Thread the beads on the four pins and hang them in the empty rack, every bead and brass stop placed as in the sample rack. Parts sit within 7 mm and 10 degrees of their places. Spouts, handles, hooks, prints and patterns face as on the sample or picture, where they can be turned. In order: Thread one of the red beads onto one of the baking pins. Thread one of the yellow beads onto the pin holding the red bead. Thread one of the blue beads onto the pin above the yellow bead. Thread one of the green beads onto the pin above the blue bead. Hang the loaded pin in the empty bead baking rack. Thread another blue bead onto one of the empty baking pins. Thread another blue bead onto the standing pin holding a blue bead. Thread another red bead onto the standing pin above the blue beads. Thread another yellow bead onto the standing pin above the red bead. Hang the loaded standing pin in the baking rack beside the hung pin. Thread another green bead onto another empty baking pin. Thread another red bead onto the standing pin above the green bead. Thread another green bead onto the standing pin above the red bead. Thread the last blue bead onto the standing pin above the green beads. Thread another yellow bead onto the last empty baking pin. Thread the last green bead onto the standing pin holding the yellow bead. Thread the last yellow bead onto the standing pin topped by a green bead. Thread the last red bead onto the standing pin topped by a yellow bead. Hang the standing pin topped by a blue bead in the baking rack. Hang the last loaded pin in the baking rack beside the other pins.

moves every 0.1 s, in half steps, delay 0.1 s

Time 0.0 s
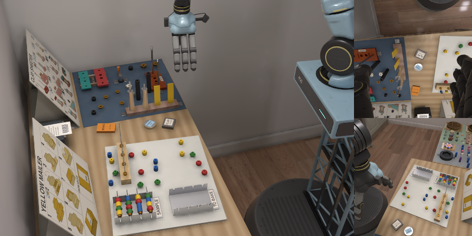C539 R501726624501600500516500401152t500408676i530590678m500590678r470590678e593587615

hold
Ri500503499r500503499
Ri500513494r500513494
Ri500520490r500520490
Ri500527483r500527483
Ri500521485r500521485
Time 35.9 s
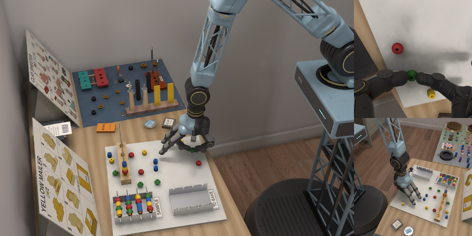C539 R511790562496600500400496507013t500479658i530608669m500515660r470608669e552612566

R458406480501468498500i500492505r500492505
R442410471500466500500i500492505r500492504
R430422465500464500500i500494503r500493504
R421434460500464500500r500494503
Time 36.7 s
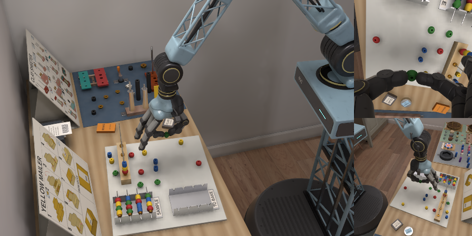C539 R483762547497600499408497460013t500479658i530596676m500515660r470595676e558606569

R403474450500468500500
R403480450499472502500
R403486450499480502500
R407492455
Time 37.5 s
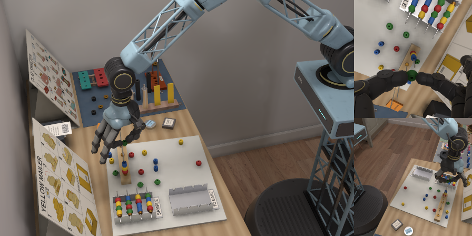C539 R451758531498600498418497442013t500479658i530595676m500515660r470595676e542623565

hold
hold
hold
R500512500
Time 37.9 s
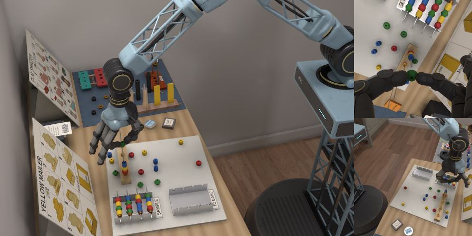C539 R450758531497600498418497442013t500479658i530595676m500515660r470595676e542623564

R501524498
R501532498
R501528498
R502524501
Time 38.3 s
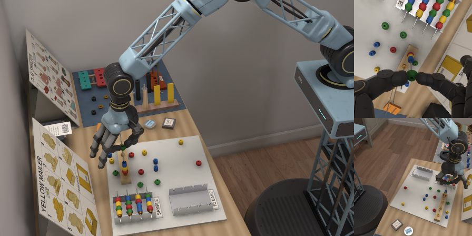C539 R451764531497600498418497443013t500479658i530595676m500515660r470595676e540626564

R502526501
R500538500
R500550500
R500554500
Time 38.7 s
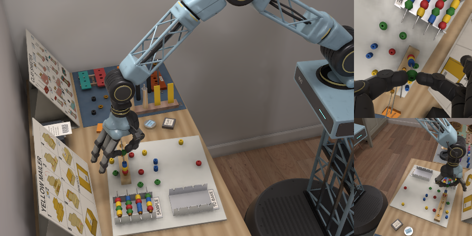C539 R451771531497600498418497443013t500479658i530595676m500515660r470595676e538630563

R499546502t500503499i500499500m500495498
R499526502t500501499i500499500m500498499
Rt500499500i500501500m500501500
R502500501i500501500
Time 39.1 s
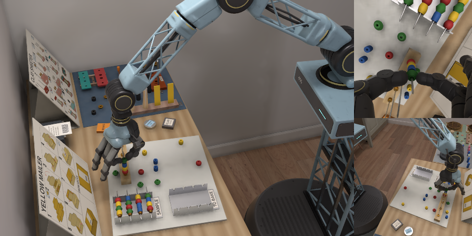C539 R450777531497600498418497443014t500479658i530595676m500516660r470595676e536633563

Rt500499500m500501500
R500500500t500498500m500501500
Rt500496500i500505497m500505500r500505497
Rt500494500i500516491m500508500r500517491
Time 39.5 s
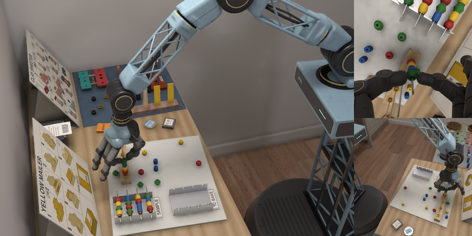C539 R451777531497600498418497443017t500477658i530597676m500518660r470596676e536633563

Rt500496500i500517490r500522486
Rt500498500i500516489r500518489
Ri500514490r500513490
Ri500511491r500508493
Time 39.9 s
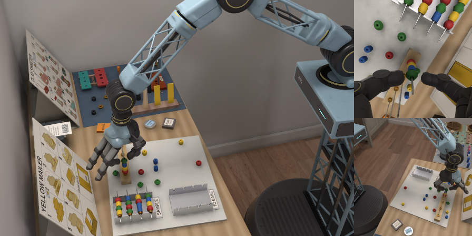C539 R451777531497600498418497443027t500473658i530615665m500524660r470617663e536633563

Ri500507494r500505495
Rr500503497
Ri500502498
hold
Rr500501500
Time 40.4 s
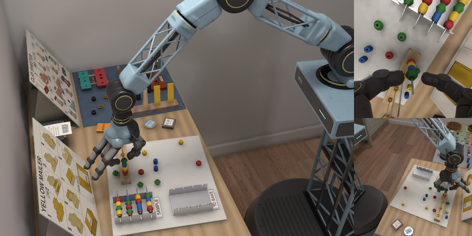C539 R451777531497600498418497443028t500473658i530624657m500524660r470624657e536633563

hold
R500492500
R500478500
R500472500504494501500
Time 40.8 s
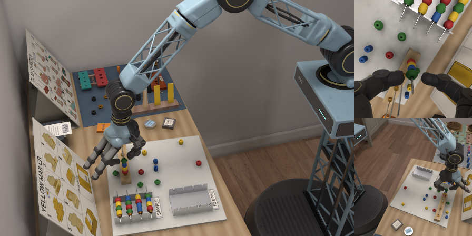C539 R451776531497600498418496443028t500473658i530624657m500524660r470625657e536632563

R502478501509486501500
R501488498515476503500
R501490498519470503500
R501488498523466501500
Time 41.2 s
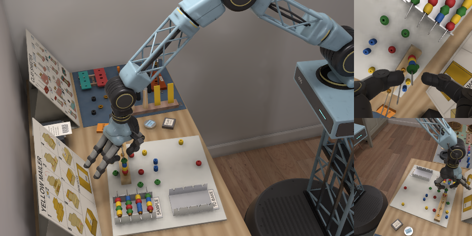C539 R451772531495600506427501431028t500473658i530624657m500524660r470625657e538630558

R501486498524464499500
R499488497523464498500
R501488498523466498500
R501488498524468497500
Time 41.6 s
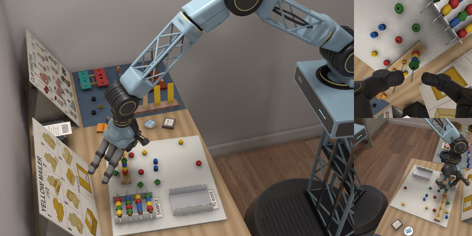C539 R451770531493598520447513416028t500473658i530624657m500524660r470625657e540631552

R501488498525468495500
R501488498523466494500
R501488498524466492500
R503488499524468492500
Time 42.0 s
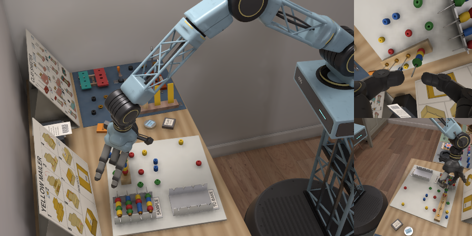C539 R451767532491594533468529410028t500473658i530624657m500524660r470625657e542632545

R502490497526470491500
R502488497526470491500
R499488497525470488500
R502488497525470488500
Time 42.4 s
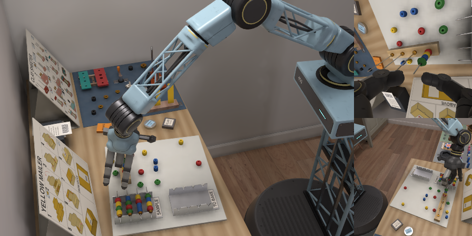C539 R451764531488588547490546412028t500473658i530624657m500524660r470625657e543634539

R502490497526470486500
R502490494526470486500
R501488496526472483500
R502490494526474483500
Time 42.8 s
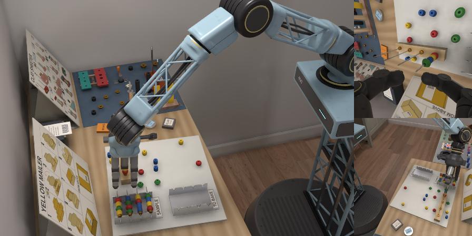C539 R451762531486580558514560421028t500473658i530624657m500524660r470625657e543638533

R503490495527474482500
R504494491527474482500
R502496489527476482500
R502500489528476480500
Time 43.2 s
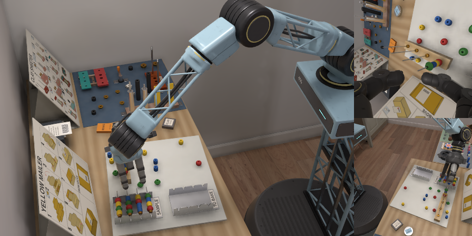C539 R452760529485572568533568435028t500473658i530624657m500525660r470625657e543641529

R504506491527478477500
R504508491527478477500
R503510492527480477500
R501510491527480477500
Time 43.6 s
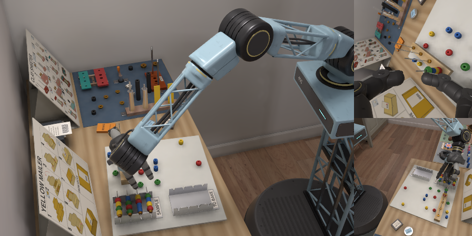C539 R452761528484559579555572457028t500473658i530624657m500524660r470625657e543651521

R501510491525480476500
R502510494527482474500
R503510495527482474500
R503512495528484473500
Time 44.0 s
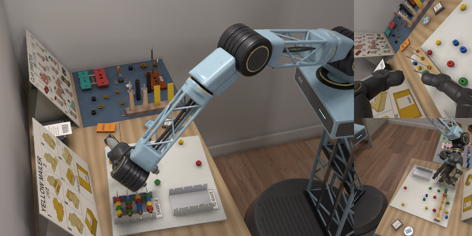C539 R452763526482548586572566478028t500473658i530624657m500525660r470625657e542660516

R502510497528486473500
R501512498528488473500t500504500m500496500
R501512496528488473500t500505500m500495500
R502512494528488473500t500505500m500495500
